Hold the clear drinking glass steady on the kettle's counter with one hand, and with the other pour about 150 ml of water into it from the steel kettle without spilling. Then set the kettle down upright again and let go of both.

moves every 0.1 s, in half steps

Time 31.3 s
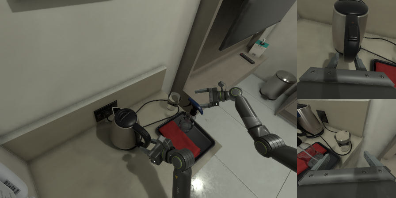C550 R592673402415550518521500598110e658654321 L515674326441563551565500576047e552689244

L455496465509508510500
R500498497 L454496469509508510500
L452496473509508510500
L447496477509508510500
L446496482509508510500
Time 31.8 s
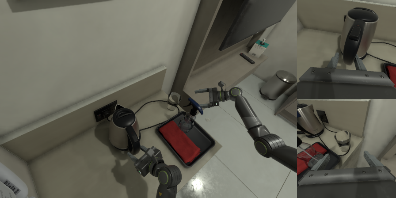C550 R591673401415550518521500598110e658654321 L500674318440551562572500569047e527684223

L445496487511508509500
L447496491512508511500
L446496494511508512500
L445496498509510510500
L445496504511510509500
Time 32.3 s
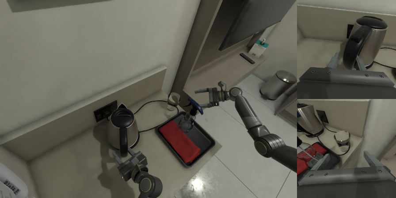C550 R591673401415550518521500598110e658654321 L485673317442538572578500562047e501666208

L447496510514510509500
L451494512511510509500
L461494511508502509500
L473496508508490506500
R497502497 L489496502504476502500
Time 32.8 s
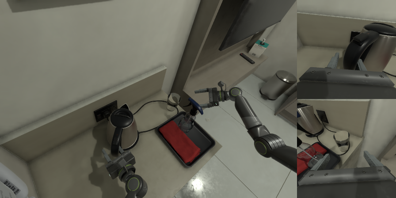C550 R591673401415550518521500598110e658654321 L474672320440528575578500563047e492656206

R490504498501498501500 L499496499501468501500
R479508497501496504500 L504498499500464500500
R470512497501496504500 L503498497500462500500
R465516497501496504500 L500498494500464500500
R462516497501494504500 L499498493500466500500
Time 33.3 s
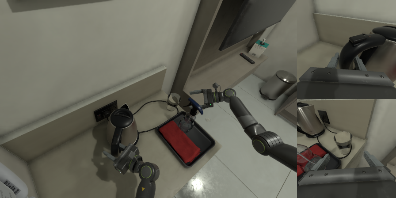C550 R583678401413547515517500598110e654651322 L474672319418528550552500585047e509675220

R463516495501494504500 L499498493499472501500
R466512495501496504500 L500498494501478501500
R478508496501498504500 L502498496501484501500
R489504497 L502496496500492500500
L502498496500496500500
